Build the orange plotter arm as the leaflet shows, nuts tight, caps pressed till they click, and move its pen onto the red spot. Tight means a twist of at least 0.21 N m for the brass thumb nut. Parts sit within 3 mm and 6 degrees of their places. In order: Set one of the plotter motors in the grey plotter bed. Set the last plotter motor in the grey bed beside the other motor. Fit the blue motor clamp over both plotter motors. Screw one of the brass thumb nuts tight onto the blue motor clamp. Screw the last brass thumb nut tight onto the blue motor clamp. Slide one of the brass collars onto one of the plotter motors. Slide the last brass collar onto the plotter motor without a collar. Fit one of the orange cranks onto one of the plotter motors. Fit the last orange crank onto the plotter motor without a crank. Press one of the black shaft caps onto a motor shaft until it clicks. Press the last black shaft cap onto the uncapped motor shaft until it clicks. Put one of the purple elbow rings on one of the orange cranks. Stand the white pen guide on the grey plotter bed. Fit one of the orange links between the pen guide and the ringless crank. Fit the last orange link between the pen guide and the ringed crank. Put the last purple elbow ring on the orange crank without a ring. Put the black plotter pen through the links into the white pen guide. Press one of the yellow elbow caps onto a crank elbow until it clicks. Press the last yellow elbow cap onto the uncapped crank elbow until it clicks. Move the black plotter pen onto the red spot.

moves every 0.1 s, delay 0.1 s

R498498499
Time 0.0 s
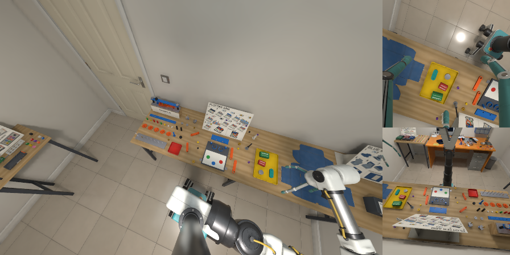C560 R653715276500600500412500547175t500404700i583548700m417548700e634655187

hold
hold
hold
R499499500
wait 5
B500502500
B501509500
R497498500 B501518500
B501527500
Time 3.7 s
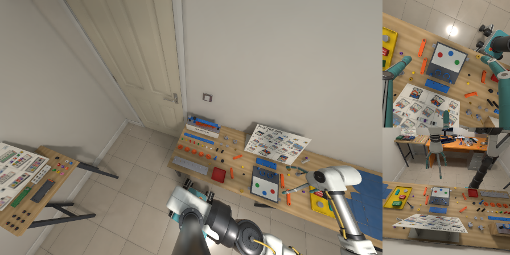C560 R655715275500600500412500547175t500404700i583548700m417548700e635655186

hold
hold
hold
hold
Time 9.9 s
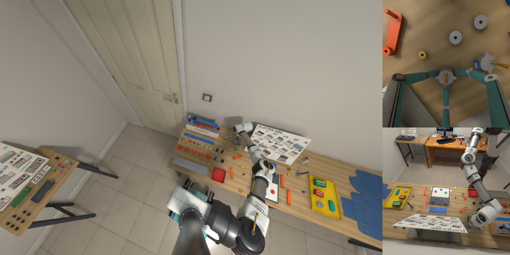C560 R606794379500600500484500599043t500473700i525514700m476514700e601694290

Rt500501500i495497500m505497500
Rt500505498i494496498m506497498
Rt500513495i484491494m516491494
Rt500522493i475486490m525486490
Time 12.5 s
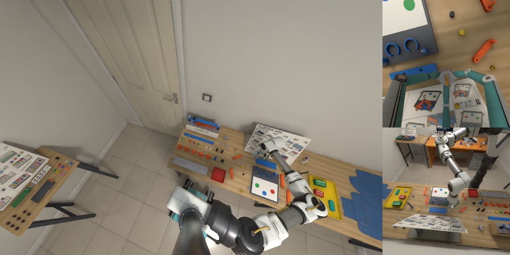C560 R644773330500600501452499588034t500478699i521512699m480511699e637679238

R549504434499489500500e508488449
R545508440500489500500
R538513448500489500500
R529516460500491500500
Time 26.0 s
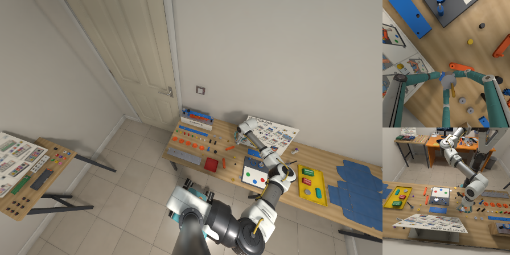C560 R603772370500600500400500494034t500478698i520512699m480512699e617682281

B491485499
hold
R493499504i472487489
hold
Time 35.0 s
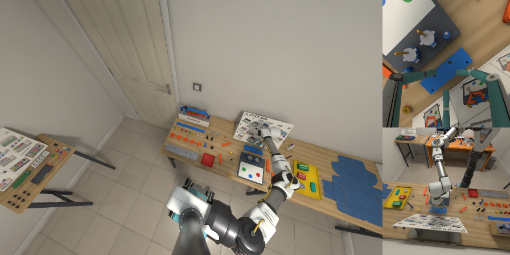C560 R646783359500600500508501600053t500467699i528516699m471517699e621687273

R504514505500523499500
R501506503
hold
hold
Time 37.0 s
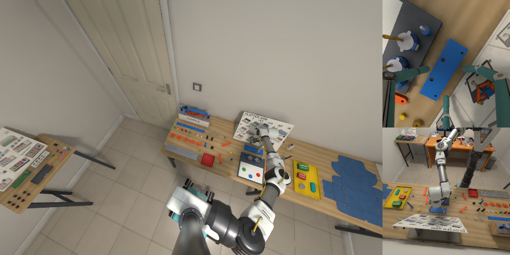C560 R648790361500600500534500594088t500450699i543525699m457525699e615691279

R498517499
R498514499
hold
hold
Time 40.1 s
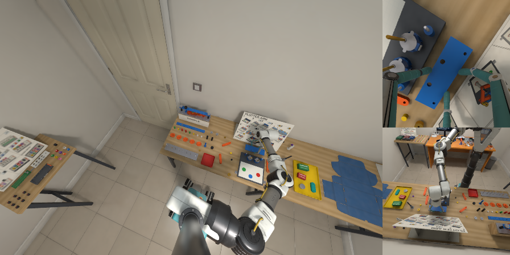C560 R648789358501600500534499594066t500456700i532520699m469520699e617691275

R497450461i496489499
R497460457
R497473460i497489499m504488498
R497487466
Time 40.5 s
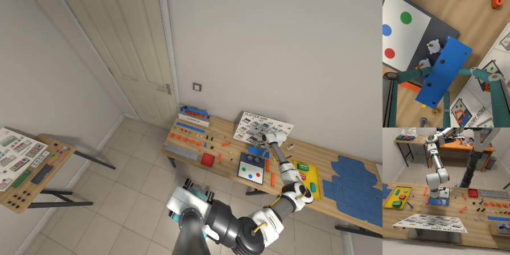C560 R648773345500600501534499594067t500456700i532519699m469519699e631684255

R497496475e509496479
Re505496490
hold
hold
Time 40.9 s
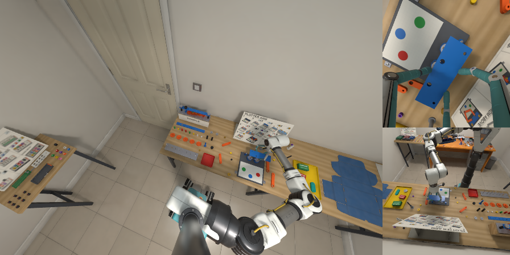C560 R647773340500600500534500594067t500456700i532519699m469519699e633683249

hold
hold
R492499499499499500500
R485500499
R478504499
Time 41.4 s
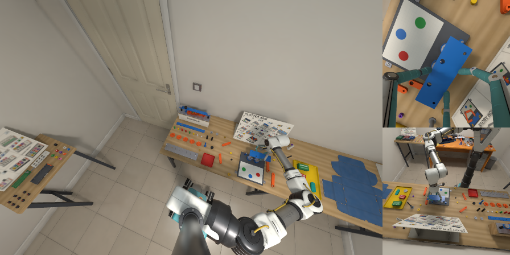C560 R647773339500600500534500594067t500456700i532519699m469519699e634682249

R477508498
R483514498
R490519499
R495518500
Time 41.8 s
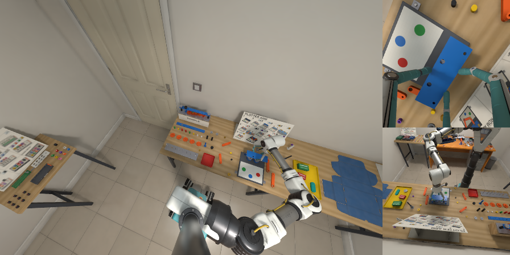C560 R640776339500600499533501594067t500456700i532519699m469519699e633685249

R497515500
R498509500
R499504499
hold
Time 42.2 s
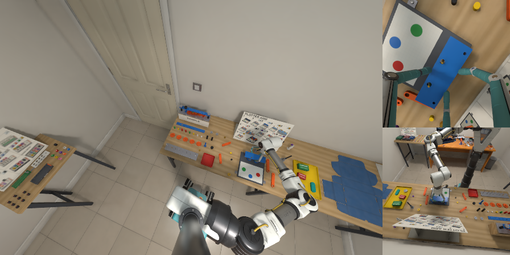C560 R640781339500600499533501594067t500456700i532519699m469519699e632686250

hold
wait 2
R499500500
R499502500
R499504500
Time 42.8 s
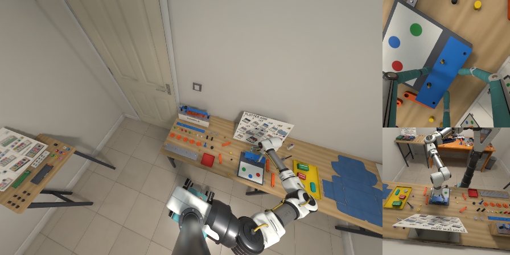C560 R640781339500600499533501594067t500456700i532519699m469519699e632687250

R499505500
R499505500
R498505500
R498505499
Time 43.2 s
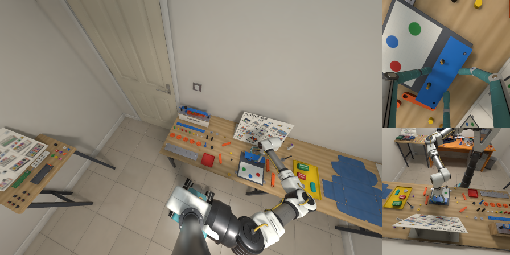C560 R640784339500600499533501594067t500456700i532519699m469519699e631688250

R498505499500500499500
R499505499
R498505499
R498506500
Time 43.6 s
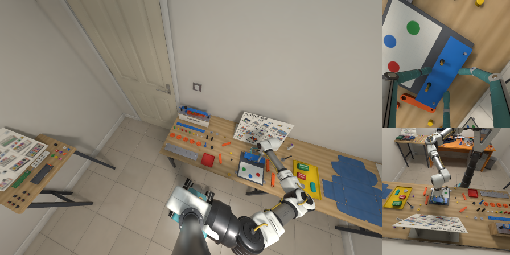C560 R640785339500600499533501594067t500456700i532519699m469519699e631689251

R498505500
R499503500
hold
hold
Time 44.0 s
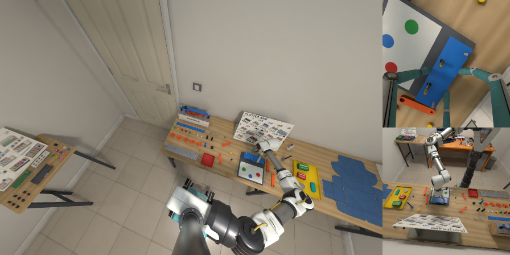C560 R640788339500600499533501594067t500455700i532519699m469519699e631690251

Rt500512498i497493499m503492499
Rt500504500i499497500m501497500
Rt500499500i501500500m499500500
Rt500499500i501501500m499501500
Rt500499500i502501500m498501500
R498498499t500498500i503501500m497501500
Rt500495500i507503500m492503500
Rt500490500i512506500m486506500
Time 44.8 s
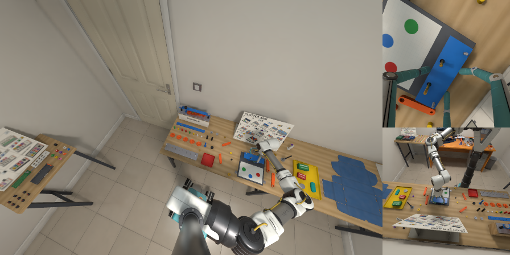C560 R640788339500600499533501594073t500452700i535521699m466521699e631690251

Rt500493500
Rt500498500m494503500
R498494499t500502500
R497483498500499500500
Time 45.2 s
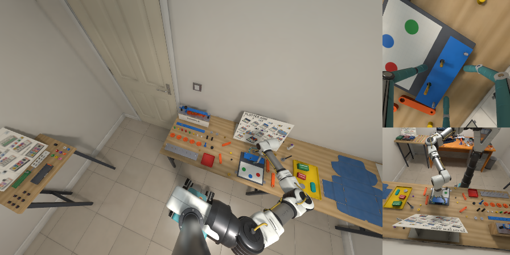C560 R640788339500600499533501594095t500444700i545527699m454526699e631690251

R491470495500495500500
R480459488500488500500t500501500
R465456479500481500500e514479474
R449463468500473500500
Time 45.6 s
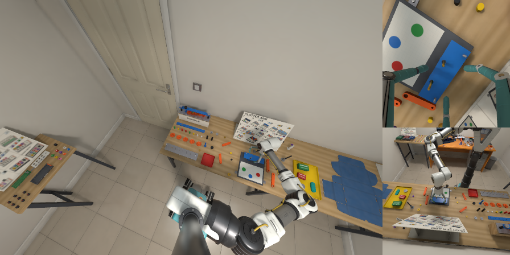C560 R638780338500600500528500596094t500446700i546527699m454526699e633687248

R436474460500468501500
R428486455499465501500
R424494453499465501500
R423498453499465501500
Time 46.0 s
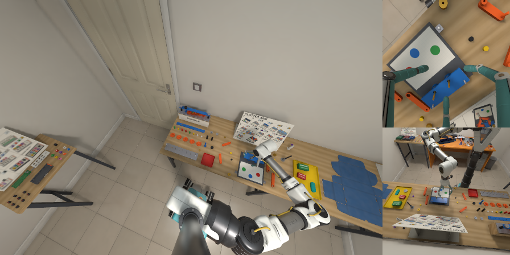C560 R617770325501600500491500600094t500447700i546527699m454526699e637682236

R424502453499465501500e502501482
R426511454499464501500
R433522459500464501500
R445533467500465501500
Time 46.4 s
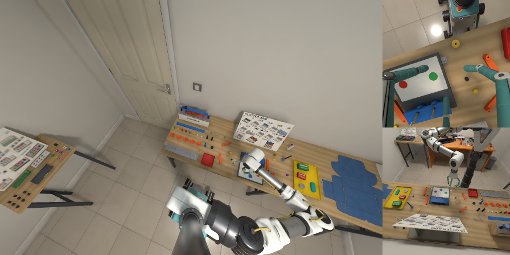C560 R596772312501600500458500591094t500447700i546527699m454526699e637683232

R459539475500467501500
R473537484500473501500
R484530490500480500500
R491518495
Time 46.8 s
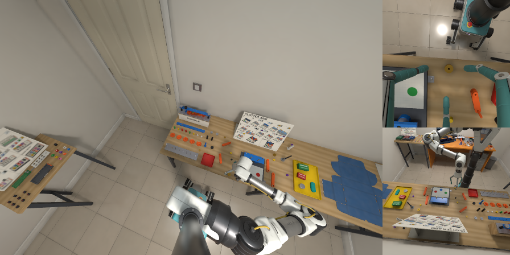C560 R581783303500600500428500569094t500447700i546527699m454526699e635690232

R495508497500495500500
R498502499
hold
hold
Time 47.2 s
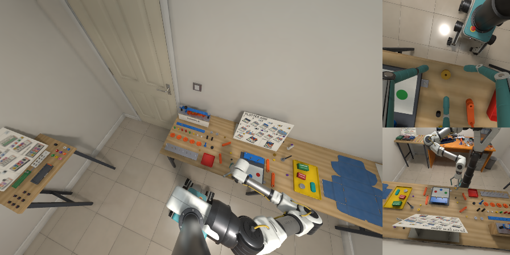C560 R579788301500600500421500561094t500447700i546527699m454526699e634692232

hold
hold
R499505500t500504500i496497500m504498500
R499511501t500510500i491495500m509495500
R499517501t500512500i490494500m510494500
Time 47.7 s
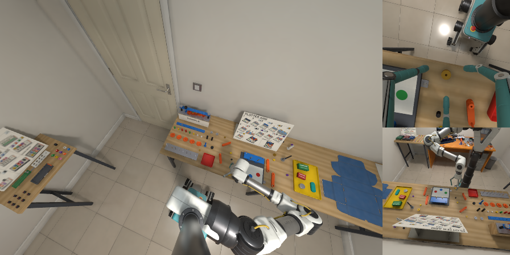C560 R580789301500600500421500561089t500449700i544525699m456525699e634692232

R499519501t500512500i490494500m510494500
R499518500t500512500i490494500m510494500
R499515500t500512500i490494500m510494500
R498509500t500511500i490494500m510494500
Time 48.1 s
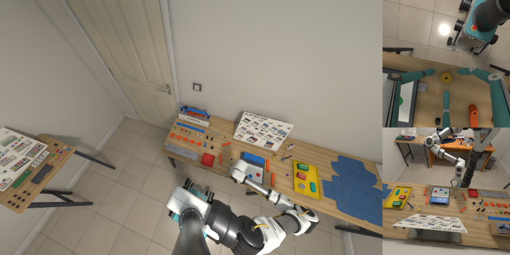C560 R580796302500600500421500561054t500468700i529517699m471517699e633695233

Rt500505499i494497499m505497499
Rt500502500i499499500m501500500
Rt500502500i499499500m501499500
R499499499t500507498i492496498m508495498
Rt500501500i499499500m501499500
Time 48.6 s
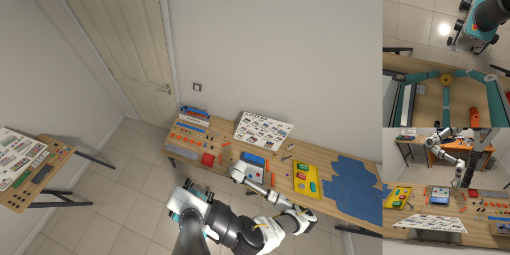C560 R580797302500600500421500561042t500474700i524514699m476514699e633696233

Rt500504501i497498501m503499501
Rt500502501i499499501m501499501
R499499500t500505500
Rt500506500i496498500m504498500
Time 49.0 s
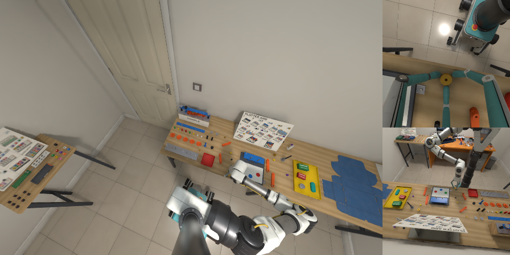C560 R580797302500600500421500561032t500479700i519511699m480511699e633696233

Ri496498500m504498500
Rt500505500
Rt500503499i498499499
Rt500508497i491495497m508495497
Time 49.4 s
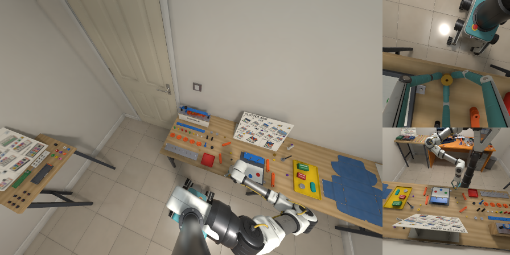C560 R580797302500600500421500562025t500483700i517510700m483510700e633696233

Rt500513495i485491494m515491494
Rt500514495i482489493m518490493
hold
Rt500508498i488492496m511492496
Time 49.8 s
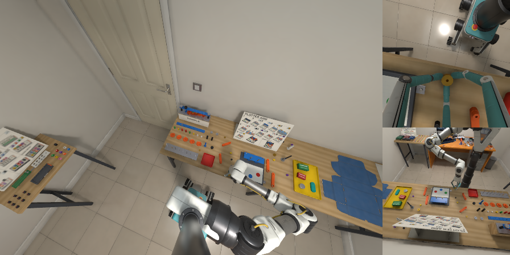C560 R580797302500600500421500562022t500485699i516510699m484510699e633696233

hold
hold
R500488501500497499500t500509497m512493496
R502476503500493499500
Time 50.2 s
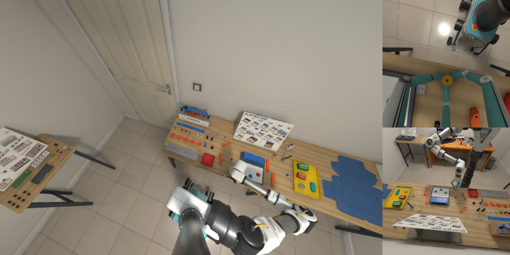C560 R580797302500600500421500561023t500484699i516510699m484509699e633696233

R507463508500483500500e510475502
R512457513500472500500
R518458520500462500500
R523463525500455500500
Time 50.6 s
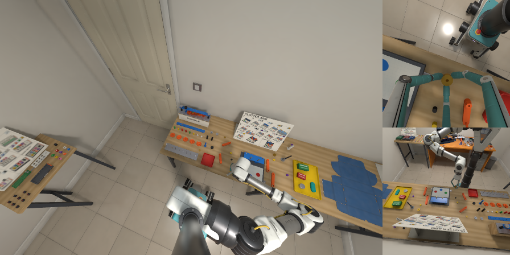C560 R583786305500600500410500544023t500485699i516510699m484510699e635690234

R528471531500452500500
R532479534500451500500t500510497i486492495m513492495
R534487537500451499500t500512496i484491494m515491494
R536492538500450499500t500513495i482490493m517490493
